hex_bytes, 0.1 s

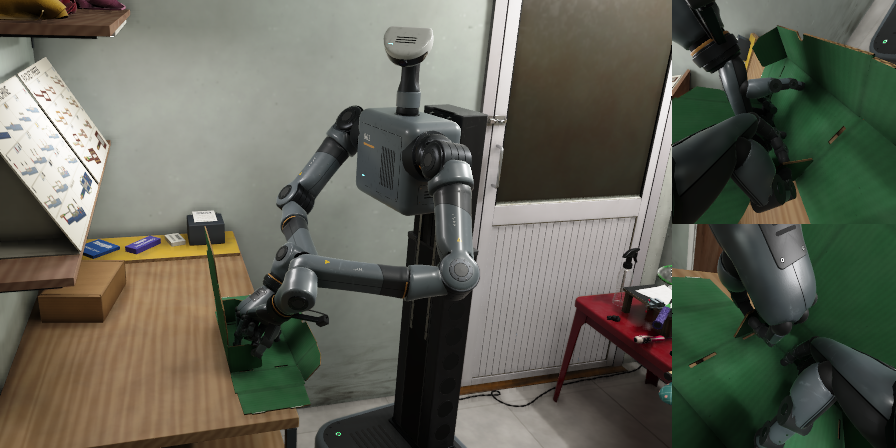R -170 791 1332, -1 100 -3, -87 -3 -49, 65, tips 20 -12 121, 28 96 126, 6 44 75, -13 41 67. L -166 761 1233, -43 86 -27, 39 -9 -92, 0, tips 18 -29 109, 24 -44 105, 6 -45 63, -14 -43 56. Base. Camera 807, 1 34 94, 100 -4 0

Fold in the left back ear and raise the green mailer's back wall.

8067FC7F68008008007A8800800800800800800800800800800800800800800800800800800FFF800800800800800800800800800800800800800800800
